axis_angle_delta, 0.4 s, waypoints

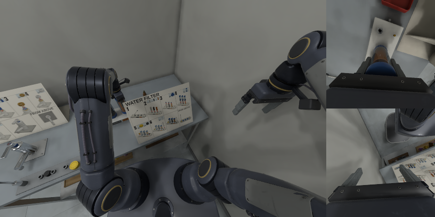R 260 -359 382, 0 0 -100, 0 100 0, 110. L 543 244 140, 0 0 -100, -85 -53 0, 57. Base. Camera 46 -6 720, 59 -4 -80, -7 -100 0

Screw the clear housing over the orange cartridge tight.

right position: 0.0 0.0 0.0; rotation: -0.92 -0.38 -0.09 0.1
left position: 0.0 0.1 0.0; rotation: 0.00 0.00 -1.00 51.9; gripper: 5.1
base: 0.0 0.0 0.0
